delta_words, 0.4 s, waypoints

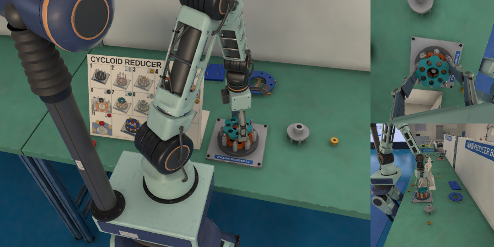R 105 934 837, 4 100 2, 13 1 -99, 96. Base. Camera 1024, -6 74 67, 100 8 0

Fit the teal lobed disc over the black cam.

R left 1 down 6 near 2 tipnear 1 tipleft 1 close 9 B500500500
